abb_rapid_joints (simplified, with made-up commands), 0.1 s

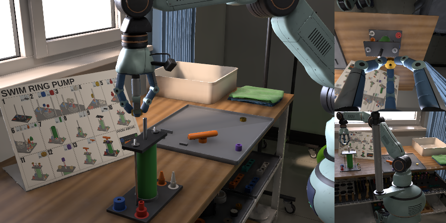R joints -37 28 60 -7 84 -15, 468 330 268, -1 -1 -100, 62 79 -1, 21, tips 0 -17 146, 16 9 146, -16 10 146. Torso joints 144. Base. Camera 119 1156 565, 30 -90 -32, -95 -31 0
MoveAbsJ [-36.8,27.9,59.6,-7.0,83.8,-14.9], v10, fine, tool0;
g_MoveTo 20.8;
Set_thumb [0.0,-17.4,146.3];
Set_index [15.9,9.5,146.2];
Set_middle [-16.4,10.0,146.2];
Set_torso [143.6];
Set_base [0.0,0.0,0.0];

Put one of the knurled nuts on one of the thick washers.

MoveAbsJ [-37.5,29.8,60.4,-6.8,80.8,-14.8], v200, fine, tool0;
g_MoveTo 6.3;
Set_thumb [0.0,-9.2,142.9];
Set_index [5.9,3.8,141.4];
Set_middle [-5.9,3.4,141.1];
Set_base [0.0,-0.1,0.0];
